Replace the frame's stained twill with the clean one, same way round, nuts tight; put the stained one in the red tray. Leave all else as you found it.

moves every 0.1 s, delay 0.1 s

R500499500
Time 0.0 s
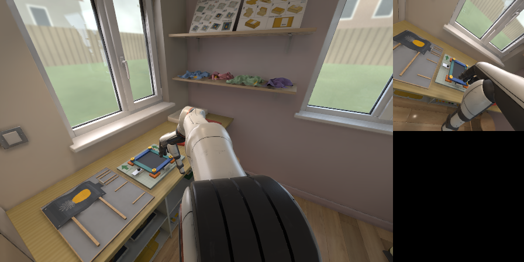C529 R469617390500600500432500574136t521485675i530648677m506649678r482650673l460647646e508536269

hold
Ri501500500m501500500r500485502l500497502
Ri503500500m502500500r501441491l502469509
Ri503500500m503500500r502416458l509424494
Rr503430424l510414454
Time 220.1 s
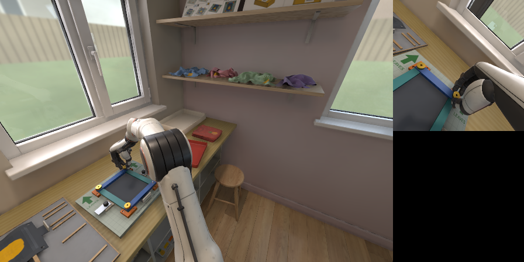C529 R399643411500600501403500524016t521548676i534585678m508584677r486561579l469560572e482553322

R501499499499465501500
R501499499499462500500
R501499500498468500500
R501497499498484500500
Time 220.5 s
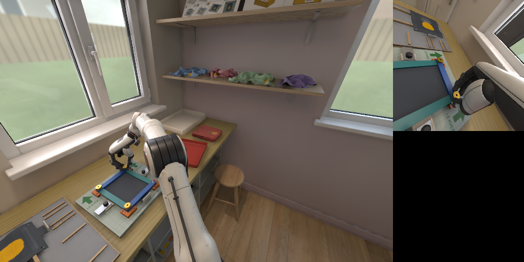C529 R399642411500600501404500472016t521548676i534585678m508584677r486561579l469560572e477565334

R501496499
hold
Rt502511497i498492498m500496499
Ri498493498
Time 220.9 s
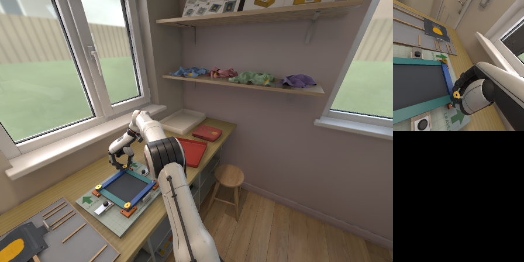C529 R399642411500600500405500469016t521548677i534585678m508584677r486561579l469560572e477566336

hold
Rt501506499i499496499m500497499
R500500500t500501500i500499500m500499500
R499500500t500499500i500501500m500501500
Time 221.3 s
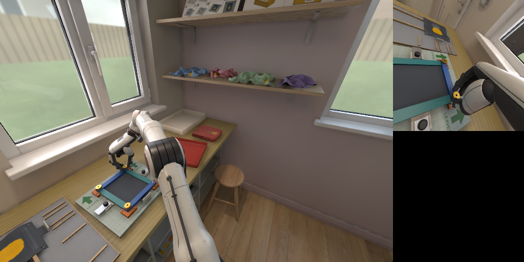C529 R399642411500600500405500469018t521546677i534586679m508585678r486561579l469560572e477567336

Rt500499500i500501500m500502500
R500499499500507500500t500499499i500502499m500502499
R501499499500522500500t500498500i500503500m500503500
R501498499500533500500t500495500i500506500m500505500r500499502l500499502
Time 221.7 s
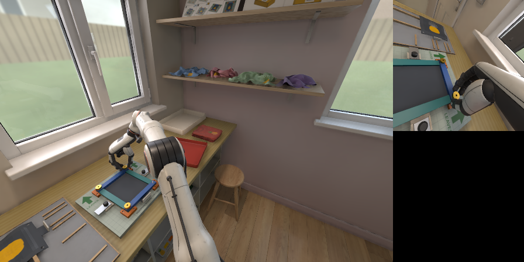C529 R399642411500600499401500484022t521544677i534588678m508587677r486561579l469560572e478563332

R501498498501536501500t500496500r500497509l501496505
R500499499502534501500i500503500r500499507l501498505
R500498499502532500500r500499504l501498508
R501498499501530500500m501501500r500497505l501499506
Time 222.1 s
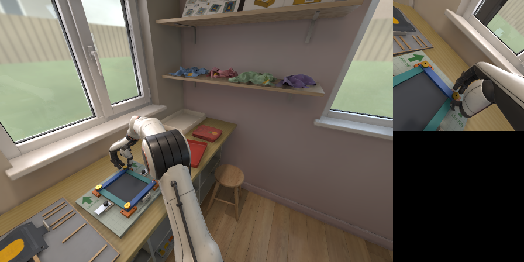C529 R399642412500600499406500535030t521541677i534593678m508591678r486559586l469557578e482551320

R500498498501526500500r500497505l501499506
R501499499501523499500
R500499499501522499500r500500503
R500499499502521500500r500501502l500500501
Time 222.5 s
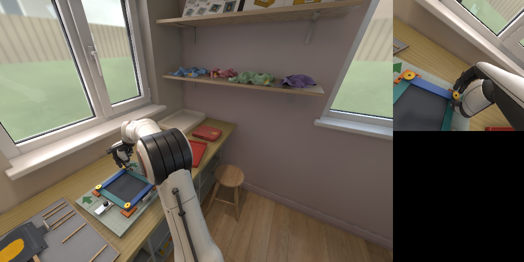C529 R399642412500600499423501564031t521541677i534593678m509592678r486556591l470556584e483548314

R500499498502521500500r500501502
R500498498501521499500
R500499499500521499500
R500500499500521499500
